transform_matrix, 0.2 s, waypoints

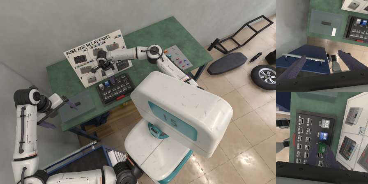R 577 -81 918, 0 0 -100, 95 -32 0, 27. L 468 283 1116, 0 0 -100, 0 -100 0, 128. Base. Camera 25 133 1822, 34 -27 -90, -71 -70 -5
right matrix: 0.316 0.949 -0.001 0.577 0.949 -0.316 0.000 -0.081 0.000 -0.001 -1.000 0.918; gripper: 0.027
left matrix: 1.000 0.001 0.000 0.468 0.001 -1.000 -0.001 0.283 0.000 0.001 -1.000 1.116; gripper: 0.128
base: 0.000 0.000 0.000

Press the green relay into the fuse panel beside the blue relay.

right matrix: 0.314 0.949 0.000 0.577 0.949 -0.314 -0.001 -0.081 -0.001 0.000 -1.000 0.906; gripper: 0.001
left matrix: 1.000 0.001 0.000 0.468 0.001 -1.000 0.000 0.283 0.000 0.000 -1.000 1.116
